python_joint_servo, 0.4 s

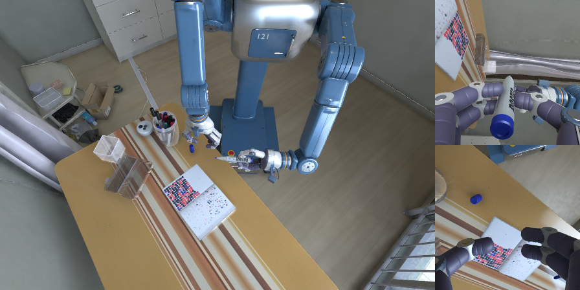R joints 147 7 114 -6 -27 -77, 508 -241 148, 8 5 -100, 20 98 6, 32, tips 0 -25 130, 12 24 131, -12 24 130. L joints 105 -15 76 105 -86 27, 572 -117 162, 1 -100 0, 0 0 100, 9, tips 0 14 129, 12 -13 131, -12 -11 131. Torso joints 647. Camera 902 -186 824, -50 0 -87, -3 100 2
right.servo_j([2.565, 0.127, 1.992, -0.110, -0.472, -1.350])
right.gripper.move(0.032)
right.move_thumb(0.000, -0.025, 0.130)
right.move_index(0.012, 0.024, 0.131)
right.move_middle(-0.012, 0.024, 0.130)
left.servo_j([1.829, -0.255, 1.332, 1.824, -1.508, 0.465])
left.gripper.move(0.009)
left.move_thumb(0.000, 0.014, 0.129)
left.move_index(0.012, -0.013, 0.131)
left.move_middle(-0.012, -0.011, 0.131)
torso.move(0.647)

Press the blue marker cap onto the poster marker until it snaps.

right.servo_j([2.472, 0.230, 2.032, -0.422, -0.403, -0.500])
right.move_thumb(0.000, -0.026, 0.130)
left.servo_j([1.829, -0.256, 1.331, 1.824, -1.507, 0.467])
left.gripper.move(0.000)
left.move_thumb(0.000, 0.006, 0.124)
left.move_index(0.012, -0.003, 0.126)
left.move_middle(-0.012, -0.003, 0.127)
